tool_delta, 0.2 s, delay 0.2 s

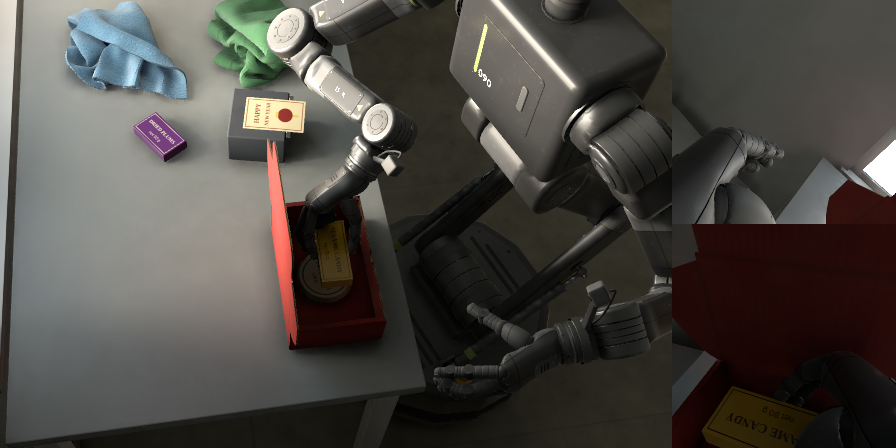R 77 1186 684, 9 82 -56, -99 -1 -16, 47, tips 17 15 124, 24 76 125, 6 76 125, -10 43 56, -22 42 51. L 251 1061 465, -84 31 43, 47 3 88, 96, tips 15 12 123, 21 -106 124, 4 -106 125, -13 -107 122, -28 -104 102. Base. Camera 2057, 6 85 52, 100 -7 0

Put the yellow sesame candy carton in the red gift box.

R490500513501501500485t500514498i499492499m500494499r500499500l501499501 L500500500 B500500500
